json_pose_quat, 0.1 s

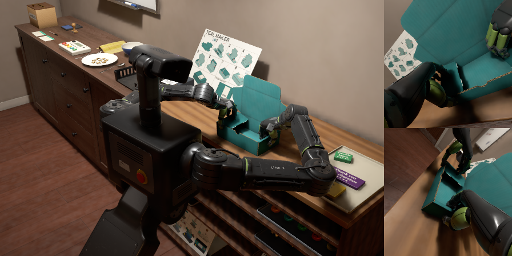R 510 -122 38, 13 9 -99, 23 97 12, 15, tips 16 36 122, 21 65 125, 4 68 126, -12 69 122, -28 67 109. L 494 67 68, 19 1 -98, -98 -3 -19, 68, tips 15 -8 125, 21 -85 126, 6 -98 124, -13 -86 121, -28 -88 109. Base. Camera -675 -811 878, 64 59 -50, 68 -74 -1
{"right": {"position": [0.510, -0.122, 0.038], "rotation": [0.060, 0.120, 0.990, 0.051], "gripper": 0.015, "thumb": [0.016, 0.036, 0.122], "index": [0.021, 0.065, 0.125], "middle": [0.004, 0.068, 0.126], "ring": [-0.012, 0.069, 0.122], "little": [-0.028, 0.067, 0.109]}, "left": {"position": [0.494, 0.067, 0.068], "rotation": [0.071, -0.715, 0.693, -0.065], "gripper": 0.068, "thumb": [0.015, -0.008, 0.125], "index": [0.021, -0.085, 0.126], "middle": [0.006, -0.098, 0.124], "ring": [-0.013, -0.086, 0.121], "little": [-0.028, -0.088, 0.109]}, "base": [0.000, 0.000, 0.000]}

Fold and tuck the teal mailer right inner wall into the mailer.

{"right": {"position": [0.511, -0.122, 0.038], "rotation": [0.060, 0.120, 0.990, 0.052], "gripper": 0.001, "thumb": [0.019, 0.057, 0.113], "index": [0.020, 0.049, 0.120], "middle": [0.005, 0.057, 0.122], "ring": [-0.012, 0.066, 0.120], "little": [-0.027, 0.065, 0.109]}, "left": {"position": [0.494, 0.071, 0.057], "rotation": [0.056, -0.720, 0.690, -0.049], "gripper": 0.054, "thumb": [0.015, -0.014, 0.125], "middle": [0.004, -0.090, 0.126], "little": [-0.028, -0.089, 0.109]}}
